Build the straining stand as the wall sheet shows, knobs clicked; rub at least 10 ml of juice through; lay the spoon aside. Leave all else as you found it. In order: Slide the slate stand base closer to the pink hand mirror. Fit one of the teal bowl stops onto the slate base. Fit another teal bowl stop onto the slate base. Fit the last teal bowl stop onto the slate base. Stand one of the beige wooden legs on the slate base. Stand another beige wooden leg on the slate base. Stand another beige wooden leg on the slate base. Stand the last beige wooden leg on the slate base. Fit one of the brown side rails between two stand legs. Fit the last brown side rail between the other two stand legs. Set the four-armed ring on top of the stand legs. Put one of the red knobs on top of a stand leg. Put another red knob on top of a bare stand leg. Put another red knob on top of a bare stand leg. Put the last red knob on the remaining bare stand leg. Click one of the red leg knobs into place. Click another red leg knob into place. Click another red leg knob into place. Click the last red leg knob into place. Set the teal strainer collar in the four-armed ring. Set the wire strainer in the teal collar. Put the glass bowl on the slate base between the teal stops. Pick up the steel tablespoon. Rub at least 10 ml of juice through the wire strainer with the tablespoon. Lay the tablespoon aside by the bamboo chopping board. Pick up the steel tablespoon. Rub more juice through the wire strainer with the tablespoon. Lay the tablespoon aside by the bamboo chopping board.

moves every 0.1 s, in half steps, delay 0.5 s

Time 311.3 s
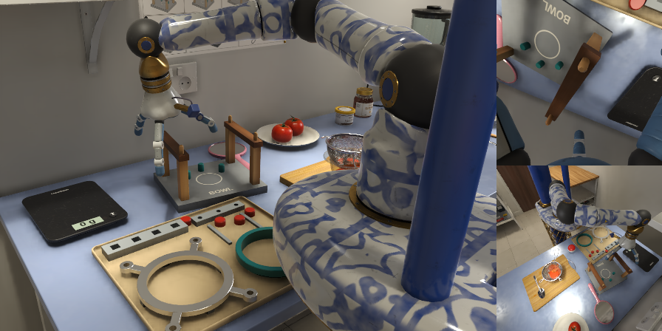C525 R462595485512597522411520460142t500399634i587551635m413550635e535522474

R500490500t500500501i501500500m499500500
R500476500t500503502i496497503m504498503
R501466498t500498499i503501498m497501498
R501466498i501501499
R506484479497502501500
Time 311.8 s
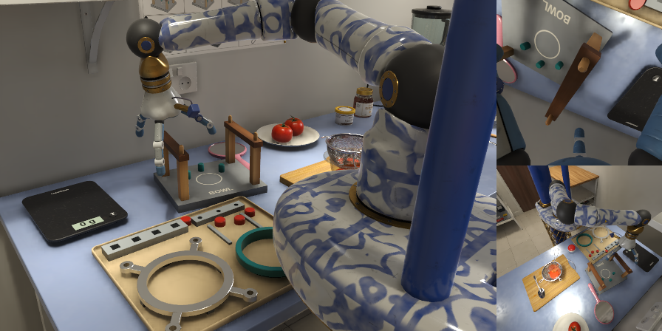C525 R462595485512597522411520460142t500402636i585549636m415549636e535522474

R513510448495506502500e509508505
R517528417494508504500e510520507
R522538395491510504500e508520506
R525542385489512504500e504518504
R525544383489512504500e498522504
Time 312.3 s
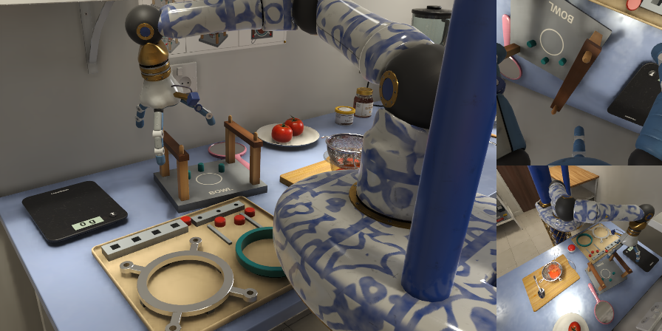C525 R462588485511597521410519460142t500403637i583548637m416548637e536518474

R525544383490510506500e495524502
R526544381490510506500e487528500
R526544381488512505500e478532495
R525544383488512505500e471536492
R526542386490512506500e465538489
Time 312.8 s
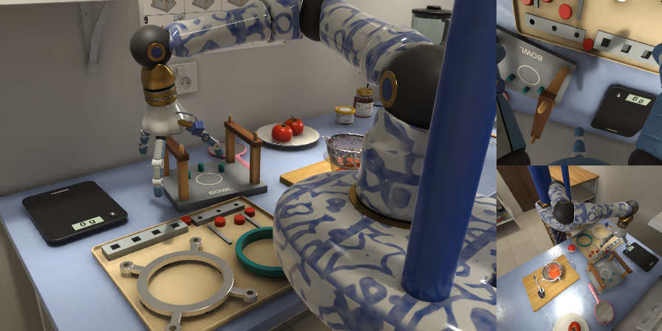C525 R467597459509599514406513467142t500403637i583548637m416548637e538522475

R525540389490510506500e462542487
R521534405491508504500
R515528429492506503500
R510516458495504502500
hold
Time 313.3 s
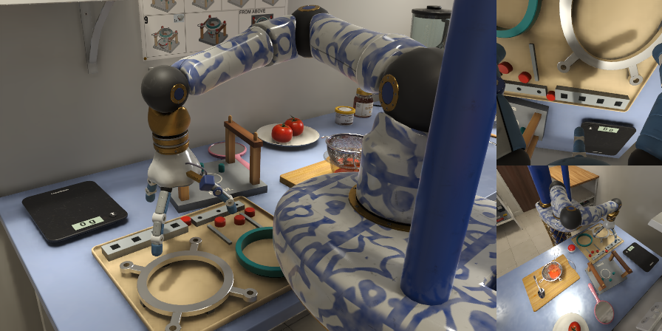C525 R474609426504600506403505477142t500403637i583548637m416548637e533529475

hold
hold
hold
R498514499500516500500
R498528499500530500500e500524500
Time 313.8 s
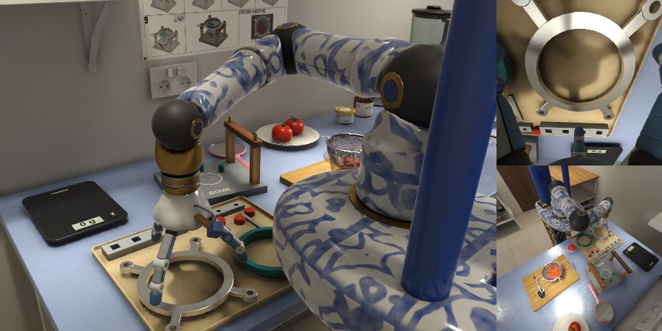C525 R478616407501600501402501483142t500403637i583548637m416548637e524537471

R500534500500524500500e499528497
R500532500500514500500e499526497
R500518500
hold
R500500500
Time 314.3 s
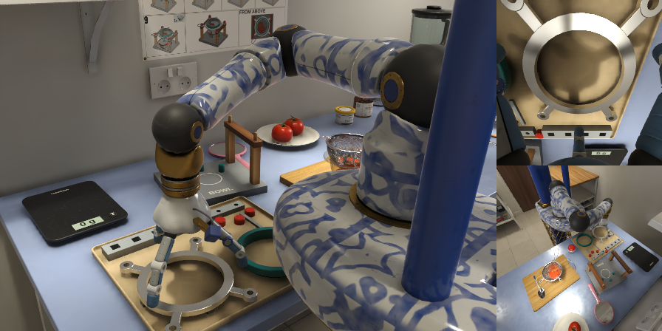C525 R478618407501600500400501491142t500403637i583548637m416548637e524538471

hold
Rt500503503i499499502m502499502
Rt500509506i494496505m507497505
Rt500513508i490494508m510495508
Rt500511506i489494507m510494507
Rt500498498i495497503m504498503
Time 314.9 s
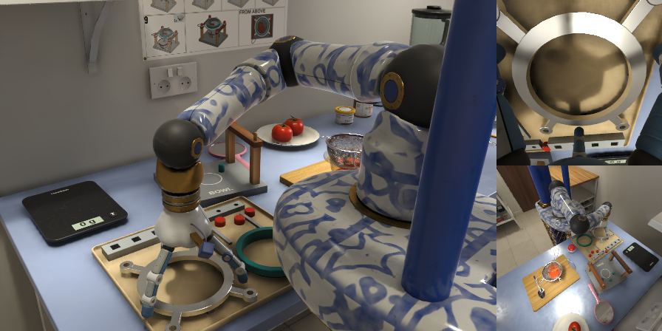C525 R478624406501600500400501500142t500403637i583548637m416548637e524543471

Rt500500499i495497502m505497502
Rt500508503i487492506m513492506
Rt500517506i478488508m522488508
R500498500t500518506i477487508m524487508
R500484500
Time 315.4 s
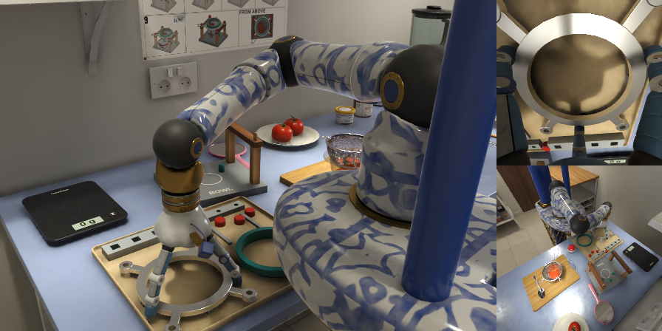C525 R478624406501600500400501500142t500413644i577545643m422545642e524543471

R501464503500502500500
R504440506500510500500
R504420511500518500500e517460511
R506402514500524500500
R508388520500530500500e526442506
R508386529501532498500e537444512
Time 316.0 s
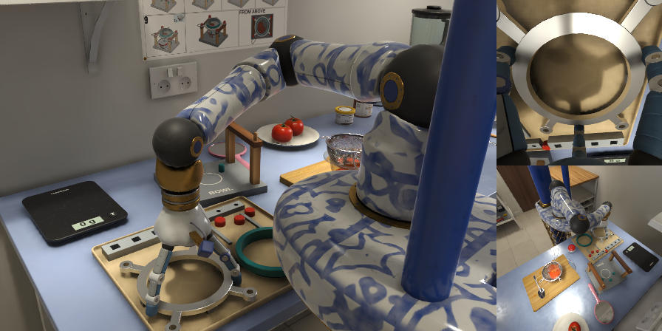C525 R478622407501600500400501500142t500413643i575543644m424544643e524542471

R508394542501534498500e546448512
R511418564500542500500e564456515
R511444584500550500500m522486507
R511470602500552500500
R511490611501554498500e579498513
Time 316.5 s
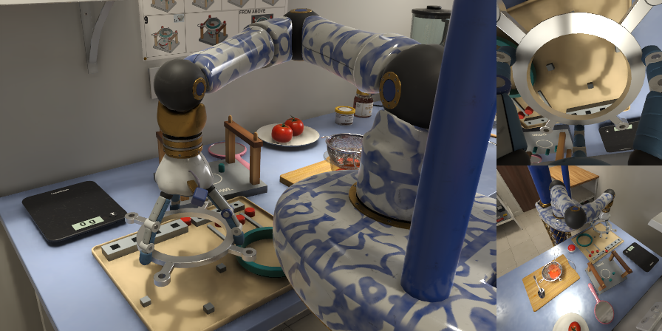C525 R479599410500600500402500519142t500413643i575543644m424544643e529529473

R513500616501554498500e572506509
R512502618500552500500e565502504
R510502617502552501500e555502501
R510502617503552499500e545502500
R511502620503552499500t500517506i479488507m521487508e534502499
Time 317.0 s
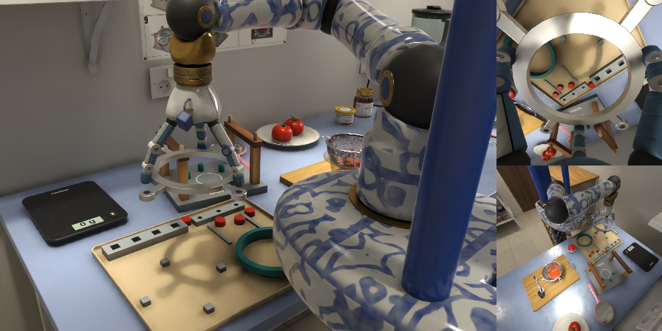C525 R482580429500600500418500557142t500413643i575543644m424544643e548519477

R510504617502550501500e525504499
R504506612502548501500e509504500
R495510607503546499500e490506502
R482516603503540499500e471510503
R470522595502532501500e458514503
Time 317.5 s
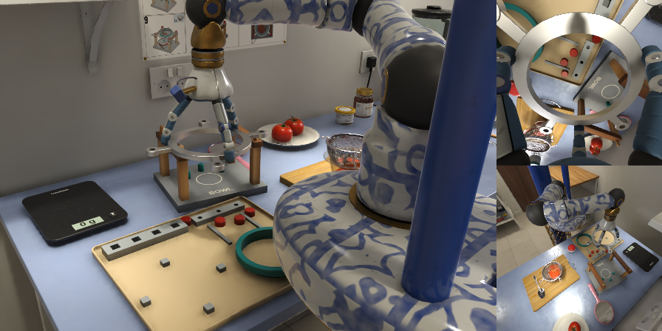C525 R486580461501600499457501590142t500413643i575543644m424544643e565520478

R470520577504522502500e458516503
R475514554504516500500
R486508529
Rt500518506i480487507m522486508
R498498499
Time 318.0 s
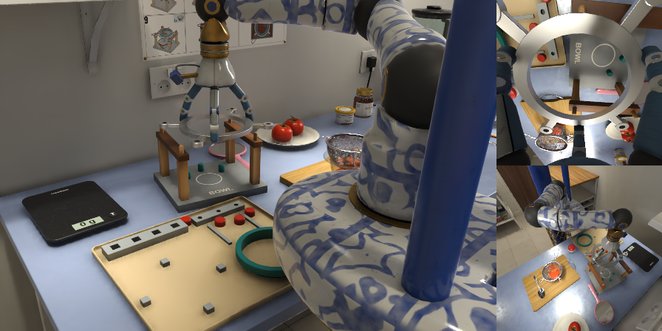C525 R486583492501600498500502600142t500413644i575543644m423544643e565523478

hold
hold
hold
R498508499499500502500
R496518500
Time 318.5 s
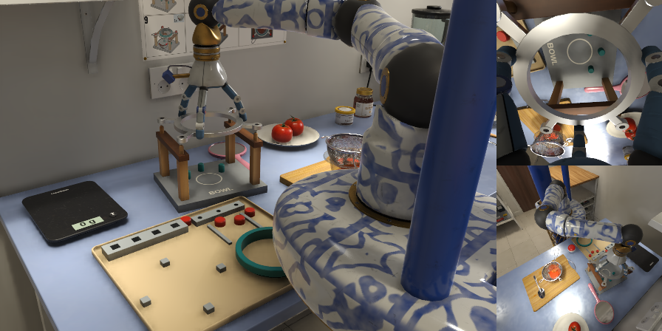C525 R481587505501600499513500599142t500413644i575543644m423544643e557525479

R497522501
R498520499
R500518500
R500518500
R500510500i481487507m521486508
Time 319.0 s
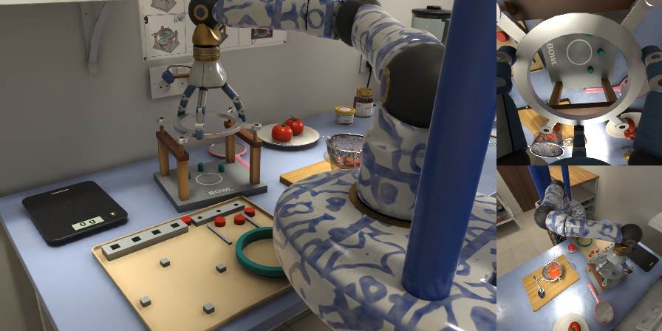C525 R481587505500600500513500599142t500413644i575543644m424544643e558525479

hold
hold
R500502500t499514505i486491506m516490507
Rt500505502i495497502m505497503
Rt500499500i501500500m500500499
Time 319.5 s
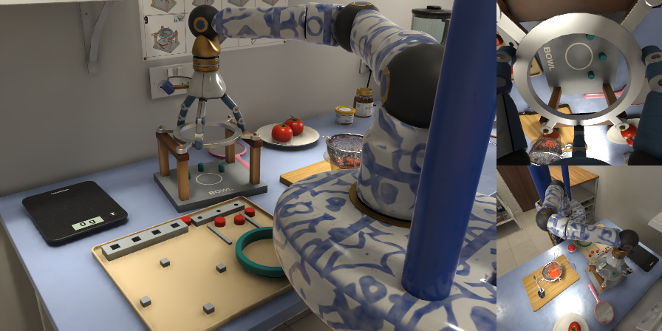C525 R480594505500600499513501599142t500413644i575543644m424544643e557528479

Rt500499499i501500499m499500499
Rt500498499i502500499m499501499
Rt500498499i502501499m498501499
Rt500494495i505503496m495503496
Rt500494495i505503495m493504494
Ri504503496m494504495
Rt500498499m499501499
R500496500m502499501
R500486500m502499502
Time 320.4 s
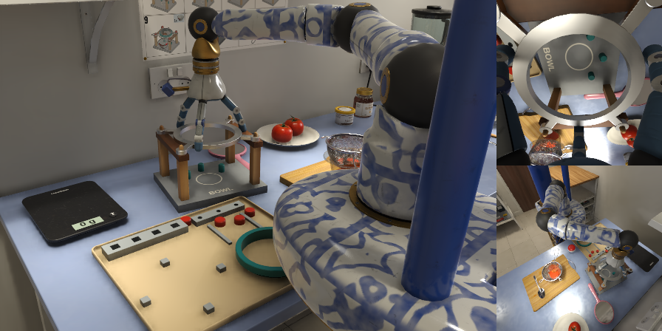C525 R480594505500600500513500599142t500410642i578544642m421545641e557528479

R500474500e498492499
R500470500e498492499
R501474498
R501486498
hold
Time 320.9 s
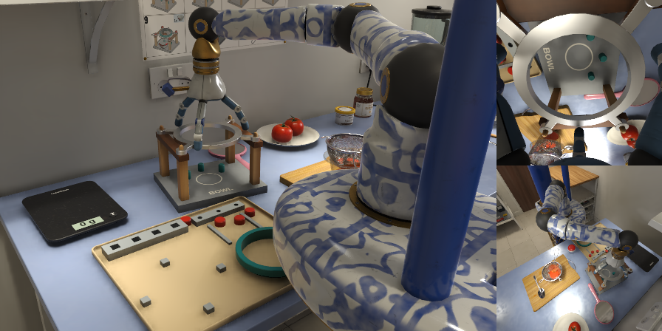C525 R480594505500600500513500599142t500404637i583548638m416548636e557528479

hold
Rt500502502i497498503m503498503
Rt500514508i490494506m510494506
Rt500508505
Rt500514507i490494505m510494505
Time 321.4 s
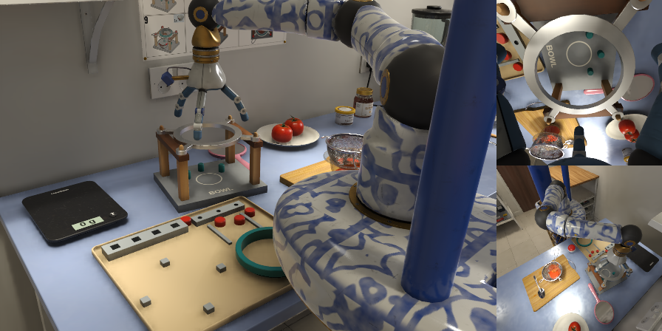C525 R480588505500600500513500599142t500404638i583548638m417548638e557526479

Rt500515506i490494504m511494504
Rt500515506i490494504m511494504
Rt500515505i489494504m511494504
Rt500516504i489494503m511494503
Rt500516503i489494502m511494502
Rt500516502i489494502m511494502
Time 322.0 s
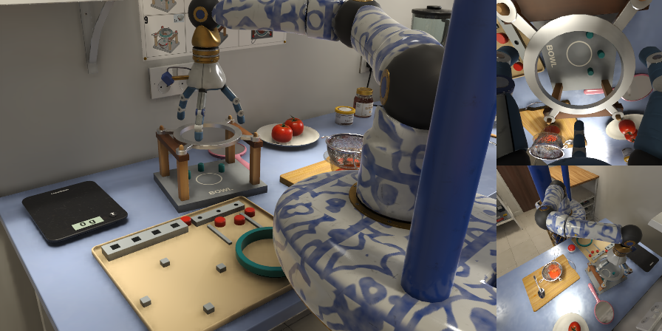C525 R480588505500600500513500599142t500415644i573542644m426542644e557526479

Rt500513501i489494501m511494501
Rt500510500i489494501m511494501
R502498496t500489497i509505497m491505497
R514494476500492500500t500480493i507504497m493504497
R530490450500482500500t500488493i501501497m498501497e540494500
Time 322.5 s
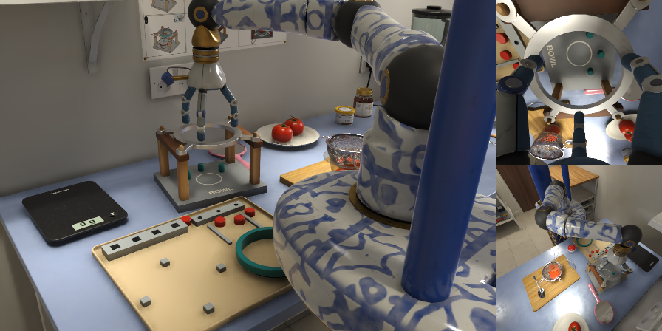C525 R480588505500600500513500599110t500441653i557533649m443533649e557526479

R544484426500474500500t500502495i495497498m505497498e562492498
R555482409498468499500t500512498i492495499m508495499e568486494
R558482402498464499500t500514500i490494500m509494500e563486491
R557482401498462499500t500509500i490494500m510494500e555490489
R546476409498456499500i490494500m510494500e543490490
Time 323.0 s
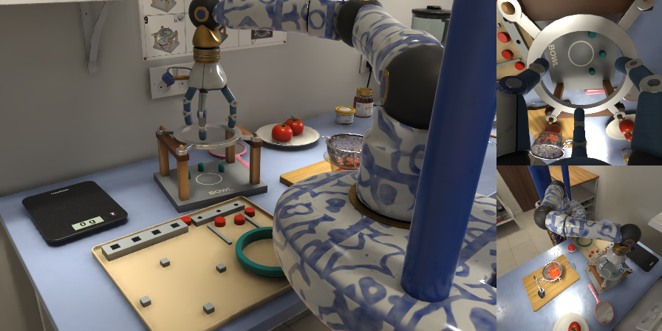C525 R482587502500600500511500599104t500442651i553531648m447531648e559525479

R532472420499448497500t500504500i490494500m510494500e523490494
R514474437497442496500t500509500i490494500m511494500e501492498
R498486454497440496500t500512500i490494500m511494500e487500503
R494526472498456499500t500512500i489494500m511494500e486522506
R495572484498476499500t500512500i491495500m506497500e495542509
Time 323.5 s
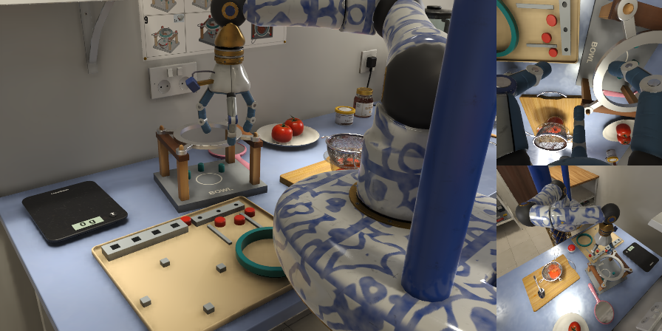C525 R495583478500600501480499598080t500453647i542524647m458524647e577522477

R499600493500490500500t500511500i495497500m505497500e496552507
R499610497t500505500i497498500m504498500e497558505
R500608500i497498499m503498499e497560505
R500600500500500500500t500506498i491495497m509495497
R501580498t500502500i499500500m501500500
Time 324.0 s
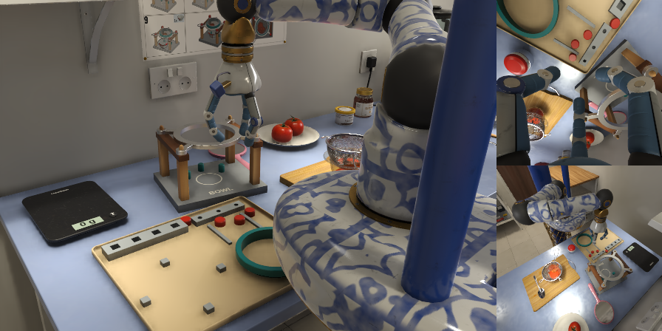C525 R499581463501600500436500577048t500465647i527515647m473515647e578522476

R501556498i502501501e503534499
R502530501t500498501
hold
Rm499500500
hold
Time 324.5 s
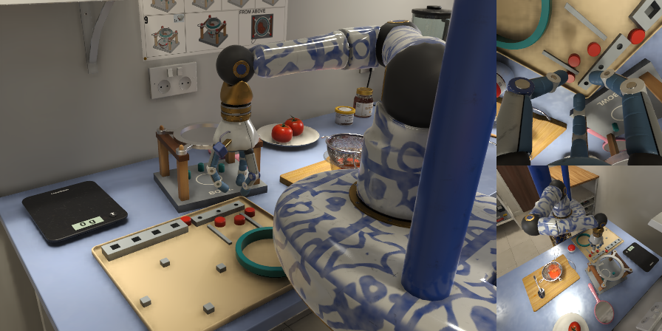C525 R499609462501600500433501574029t500476646i519511646m481511646e577537478

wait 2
Rt500491500i496498501m504497501
hold
Rt500491500i495497501m504498501
Rt500491500i494496499m506497499
hold
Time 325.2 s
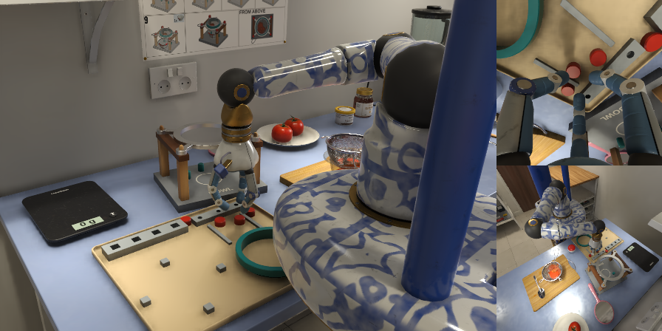C525 R499617462501600500433501574031t500476647i520512647m480512647e577541478

Rm504498499
hold
hold
hold
R497512501500490500500
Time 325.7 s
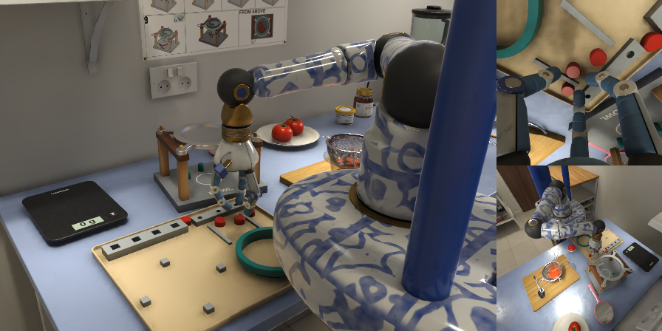C525 R499617462501600500433501574031t500463647i514508647m485508647e577541478

R497526501500482500500
R497530501500488500500
R499526502
R500516500
hold
hold
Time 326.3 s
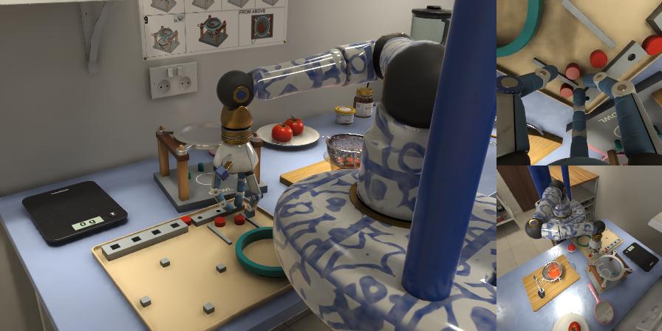C525 R498619462501600500429501570029t500460647i512507647m488507647e576542478

hold
Rt500506502i498499500m502499500
Rt500505502
Rt500506502
Rt500509500
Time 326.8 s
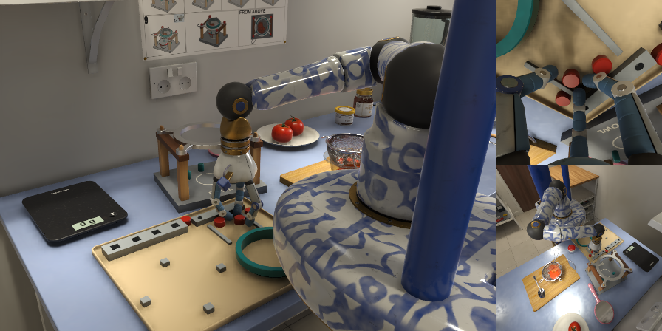C525 R498624462501600500427501568028t500460647i512507647m488507647e575544478

Rt500510500
Rt500511499
Rt500511498
Rt500513497m500499500
Rt500514496i499496499m500497500
Rt500515494i498493497m500495499
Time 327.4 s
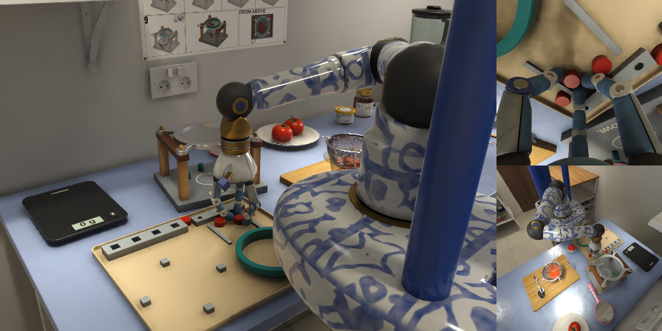C525 R498624462501600500427501568019t500470649i510506647m490506647e575544478

Rt500517493i497489497m501493498
Rt500518492i495488496m502491497
R500496500
R500478500e504496500
R500454500e506482501
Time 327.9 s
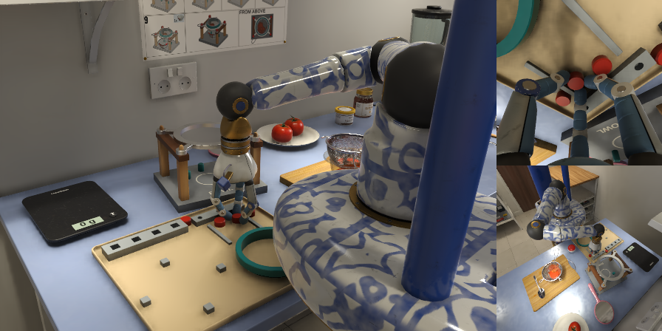C525 R498624462501600500427501568017t500478649i511509648m489508648e575544478

R500424500e504460502
R501398503e508446502
R499386511
R497386523e508440497
R495404554e504454496
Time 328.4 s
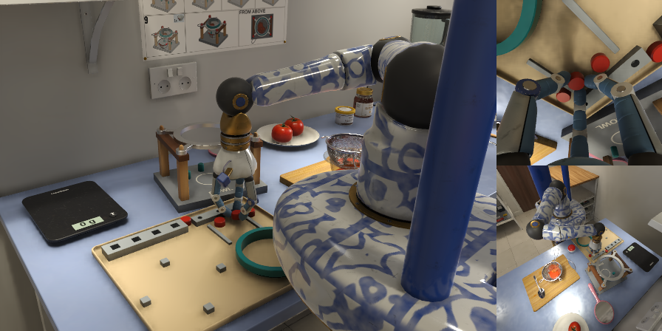C525 R498620462501600500427501568017t500479648i511509648m488508648e576543478

R493426586e502466496
R491454607e491484500
R490478618e483496503
R490488623e473500504
R490490623e466502505
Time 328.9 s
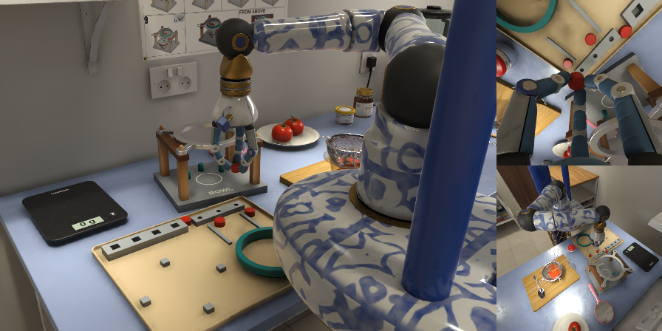C525 R498592466501600501427500568017t500479648i511509648m488508648e578529477

R489490624e454502506
R489492624
R489492620
R490496609
R494514578
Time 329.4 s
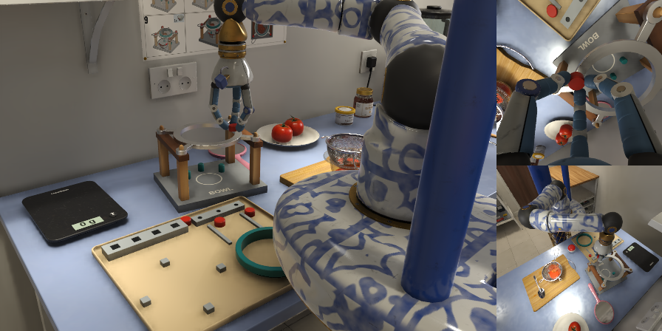C525 R495583497501600499427502568017t500479648i511509648m488508648e574525478

R497530546
R499522520
R499510506
Re502508501
R500500500
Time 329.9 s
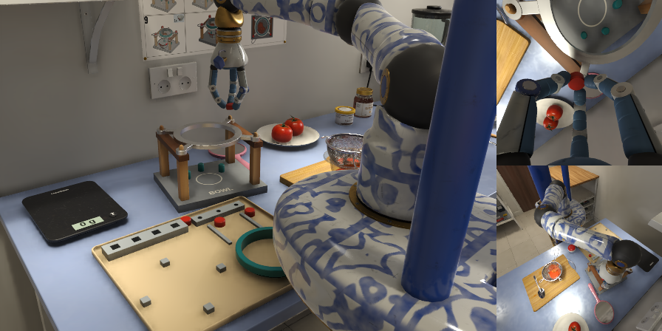C525 R493581528501600498427502568017t500479648i511509648m488508648e557524479

hold
hold
hold
R501504498508498506500
R502508496517498511500
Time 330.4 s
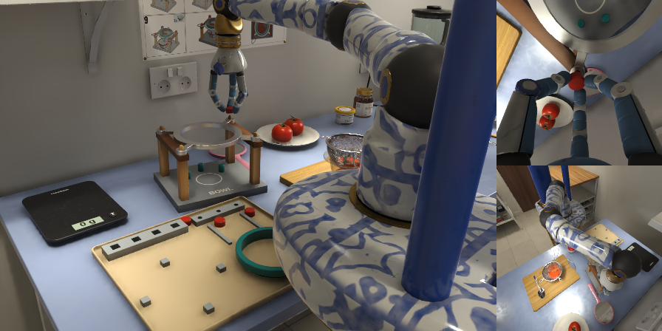C525 R493585532501600500427501568017t500479648i511509648m488508648e553527479

R504508497517500511500
R501510498510500507500
R498514499504500504500
R500516500
hold
hold
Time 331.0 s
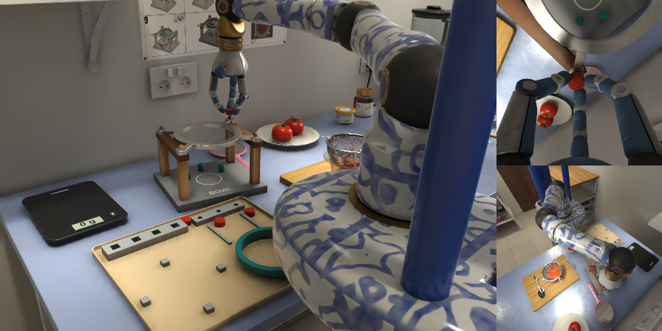C525 R493586532497600506426494567017t500479648i511509648m488508648e559527479

Rt500510497m503496498
Rt500513496m505495497
Rt500498498i505503500m496500499
Rt500495498i504503499m494501499
Rt500495498i504502499m494500499
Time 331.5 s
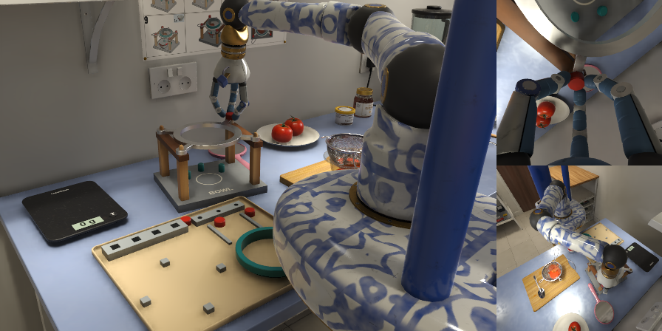C525 R493589532494599512427487567017t500479648i511509648m488508648e564529479

Rt500494498i505503500m493502500
Rt500491500i503500501m497502501
R500500500t500489500i502499500m500502500
Rt500490501
Rm501500500
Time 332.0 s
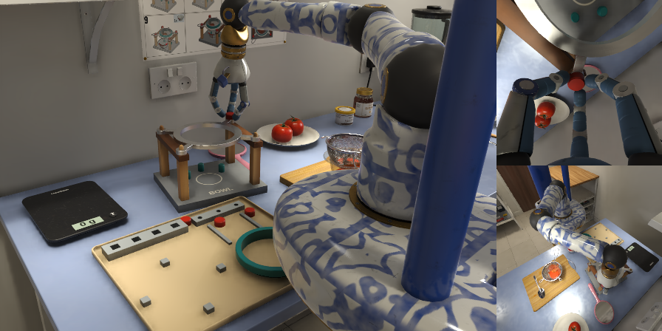C525 R493589532494599511427488567022t500476647i513511647m486509647e564529479

Rt500498500
hold
hold
R500480500i501499500
R500464500e496488500
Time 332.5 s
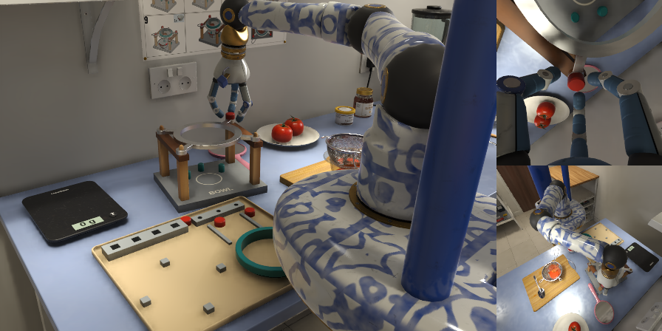C525 R493589532494599512427488567037t500463646i517511647m482511647e564529479

R501474498
hold
R500498500
hold
R499496497t500502500i503502500m497501500
R499484479499496497500t500508500
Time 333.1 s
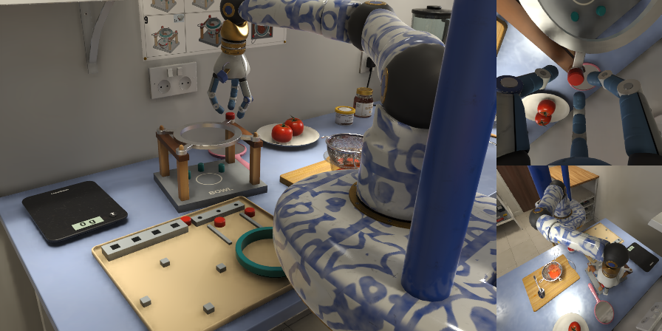C525 R493585532494599511427488567038t500461646i518510647m482511647e564527479

R497472456500490496500t500512500
R495484421500484491500t500512500m499501500
R494504392498478486500t500501499i497498498m503499498e517490497
R493514380497476483500t500504498i490495496m510495496e510496498
R494516378499476484500t500501500i499500500m501500500e498492499
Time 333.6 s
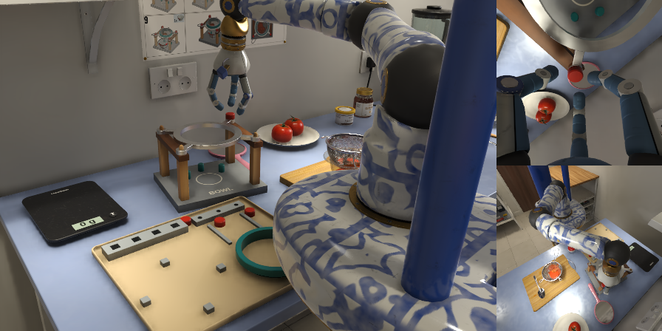C525 R493583531494599511426488567039t500462646i519511647m481511647e564527479

R493516376499474484500t500508499i495497498m505497498e489490499
R493516376499474484500t500512496i490494494m510494494e478492500
R492518377502474483500t500500501i505503501m495502501e466492501
R491524379502474483500e453496501
R492548391501478485500t500494503e445512502
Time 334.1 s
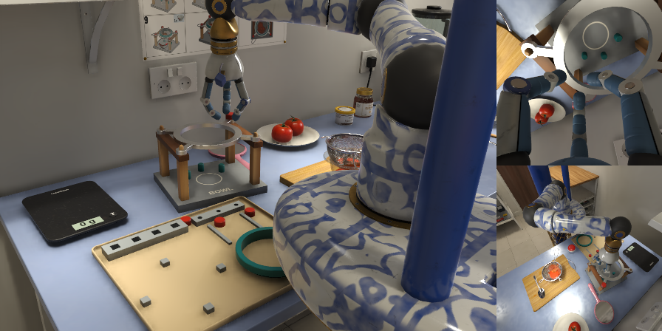C525 R491582505503599512415496552025t500473645i516509645m484509645e568522478

R495574412501482489500i504502502m496503502e445532502
R497594445499488493500e458550503
R498602472e478554504
R498588490e487548503
R499562497e493536501
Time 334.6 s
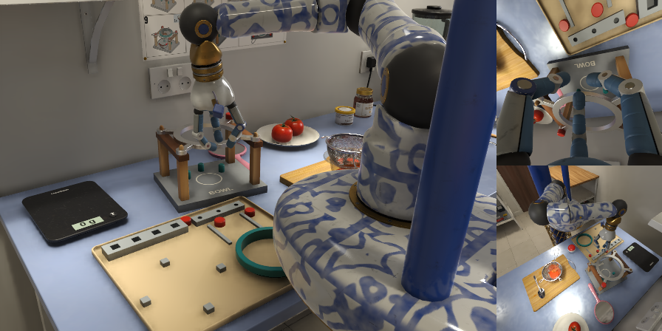C525 R489588472515597517405509530027t500477646i518511645m482510645e561520478

R500532500
R500510500
hold
hold
R499514497
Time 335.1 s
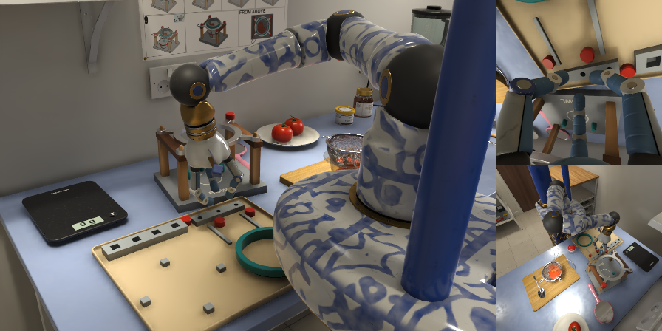C525 R489612462518597518404514524032t500476647i521512647m479512647e551532479

R499528497500498500500
R499530497
R500524500
R507514499
R514504498e519510503
R519500498e517504502
